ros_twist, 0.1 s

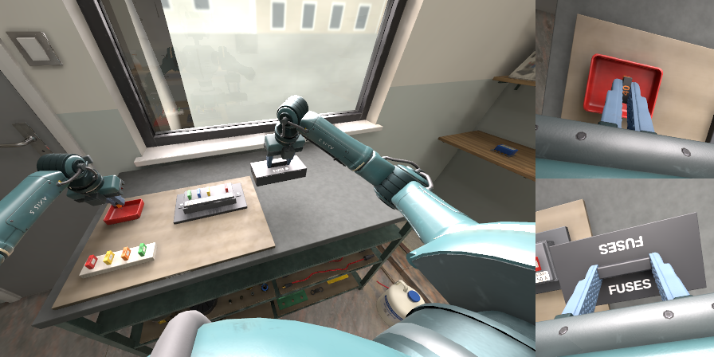R 571 -258 166, 37 -3 -93, -8 -100 0, 59. L 684 278 72, 37 -3 -93, -9 -100 0, 8. Base. Camera 109 -32 506, 72 -29 -62, -37 -93 0

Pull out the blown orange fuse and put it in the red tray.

right_twist: {linear: {x: 0.000, y: 0.000, z: 0.000}, angular: {x: 0.00, y: 0.00, z: 0.00}}
right_gripper: {position: 0.049}
left_twist: {linear: {x: -0.014, y: -0.008, z: -0.078}, angular: {x: -0.01, y: -0.03, z: 0.00}}
left_gripper: {position: 0.000}
cmd_vel: {linear: {x: 0.000, y: 0.000}, angular: {z: 0.00}}
